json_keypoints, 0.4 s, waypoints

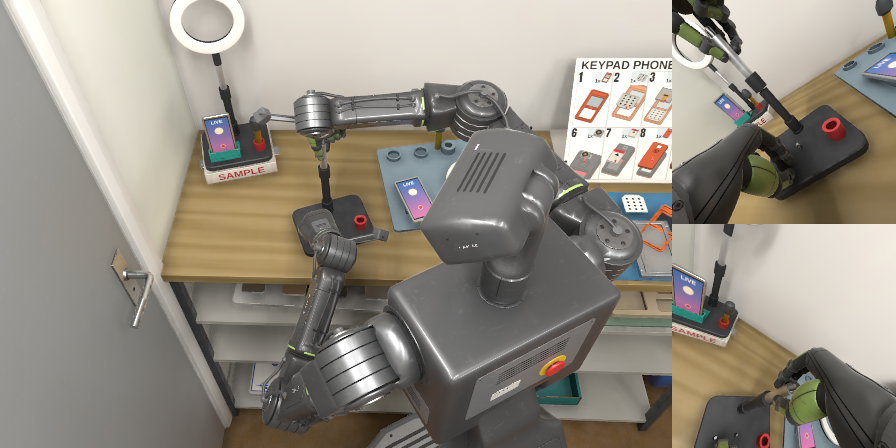R 564 33 215, 1 0 -100, 82 -57 1, 8, tips 16 36 124, 24 58 125, 6 61 125, -10 41 57, -22 41 52. L 482 80 32, 30 -4 -95, -95 13 -30, 2, tips 16 -40 124, 24 -56 125, 6 -56 125, -10 -40 66, -22 -39 60. Base. Camera -313 385 1148, 57 -24 -78, -45 -89 -5
{"right": {"points": [563.0, 33.0, 334.6, 552.4, 41.0, 214.5, 575.5, 24.8, 214.7], "thumb": [15.5, 36.2, 123.6], "index": [23.7, 58.0, 124.8], "middle": [6.4, 60.7, 125.1], "ring": [-9.8, 41.0, 56.8], "little": [-21.5, 41.0, 51.8]}, "left": {"points": [446.7, 85.6, 146.9, 471.8, 81.8, 29.1, 492.5, 79.0, 35.6], "thumb": [15.9, -39.6, 123.6], "index": [23.5, -56.4, 125.3], "middle": [6.3, -56.4, 125.0], "ring": [-9.9, -39.8, 66.2], "little": [-21.5, -38.9, 60.0]}, "base": [0.0, 0.0, 0.000]}

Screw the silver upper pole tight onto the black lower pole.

{"right": {"points": [563.6, 30.3, 335.2, 546.0, 27.8, 215.1, 581.9, 32.6, 215.3], "thumb": [15.8, 31.8, 123.7], "index": [23.8, 62.5, 124.8], "middle": [6.4, 64.8, 125.3], "ring": [-10.2, 40.5, 56.9], "little": [-21.5, 40.0, 52.8]}, "left": {"points": [447.4, 84.0, 130.6, 459.0, 83.2, 9.0, 502.2, 77.4, 21.7], "thumb": [14.6, -15.6, 126.9], "index": [23.6, -56.0, 125.5], "middle": [6.3, -56.5, 124.8], "ring": [-9.9, -39.7, 66.1], "little": [-21.3, -38.9, 60.1]}, "base": [0.1, 0.0, 0.000]}
